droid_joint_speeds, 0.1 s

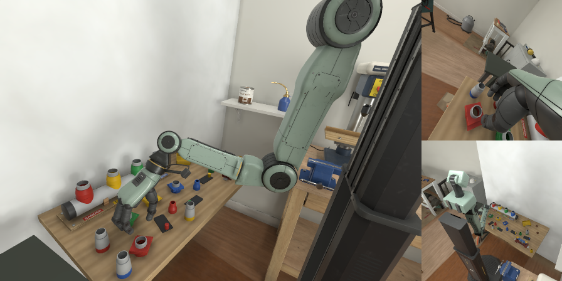R joints -17 1 102 29 -81 -52, 475 231 120, 0 0 -100, 35 94 0, 47, tips 20 23 148, 31 89 150, 8 89 149, -14 48 79. Torso joints 799. Base. Camera 120 588 610, 35 -85 -38, -90 -41 10

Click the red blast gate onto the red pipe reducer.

[0.10, 0.21, -0.29, 0.32, -0.36, -0.68, 0.59, 0.000, 0.000, 0.000, 0.000, 0.000, 0.000, 0.000, 0.000, 0.000, 0.000, 0.000, 0.000, 0.000, 0.000, 0.000, 0.00]
